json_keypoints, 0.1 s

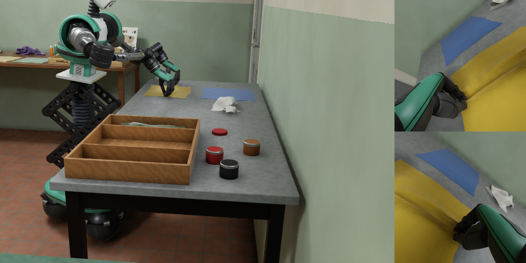R 460 -120 855, 0 5 -100, 100 0 0, 0, tips 16 39 125, 22 51 126, 4 51 125, -13 47 122, -28 49 109. L 459 118 855, -1 -6 -100, -100 0 1, 0, tips 16 -38 125, 22 -50 126, 5 -49 125, -12 -47 121, -28 -49 109. Base. Camera 756 -2128 1325, -6 95 -32, 100 7 3
{"right": {"points": [460.3, -126.5, 975.2, 450.4, -120.0, 855.3, 470.4, -120.0, 855.4], "thumb": [16.1, 38.5, 124.8], "index": [21.9, 51.0, 125.9], "middle": [4.3, 50.6, 124.7], "ring": [-13.0, 46.6, 121.8], "little": [-28.0, 48.8, 109.3]}, "left": {"points": [460.6, 125.0, 975.2, 449.0, 118.1, 855.6, 469.0, 118.0, 855.3], "thumb": [15.6, -38.5, 124.8], "index": [21.9, -50.4, 125.7], "middle": [5.3, -49.1, 124.5], "ring": [-12.3, -47.1, 121.3], "little": [-27.7, -49.2, 109.1]}, "base": [0.0, 0.0, 0.000]}

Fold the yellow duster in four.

{"right": {"points": [460.3, -127.2, 983.8, 450.0, -120.9, 864.0, 470.0, -120.9, 864.0], "thumb": [19.3, 72.8, 107.3], "index": [19.1, 32.4, 117.1], "middle": [4.9, 43.0, 120.6], "ring": [-13.0, 47.3, 121.8], "little": [-27.8, 49.5, 109.2]}, "left": {"points": [460.4, 124.2, 983.9, 449.3, 118.2, 864.1, 469.3, 118.1, 864.0], "thumb": [19.8, -72.8, 107.3], "index": [18.5, -30.9, 116.4], "middle": [5.1, -41.7, 120.2], "little": [-27.7, -49.9, 109.1]}}
